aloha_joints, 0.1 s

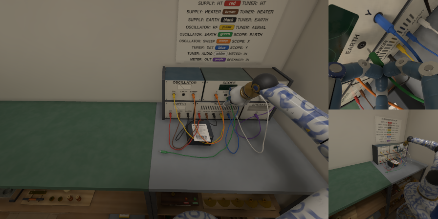R joints 74 64 103 93 103 -62 21, 640 -163 183, 65 6 -76, -76 -7 -65, 1, tips 0 -9 131, 9 3 133, -7 1 134. Torso joints 387. Base. Head 1 39. Camera 26 152 623, 78 2 -63, 2 -100 0
[1.295, 1.117, 1.791, 1.625, 1.802, -1.076, 0.370, 0.01, 0.000, -0.009, 0.131, 0.009, 0.003, 0.133, -0.007, 0.001, 0.134, 0.387, 0.000, 0.000, 0.000, 0.020, 0.680]

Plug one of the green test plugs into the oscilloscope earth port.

[1.286, 1.123, 1.780, 1.620, 1.789, -1.062, 0.372, 0.05, 0.000, 0.003, 0.122, -0.012, -0.007, 0.114, 0.016, -0.009, 0.113, 0.387, 0.000, 0.000, 0.000, 0.020, 0.682]
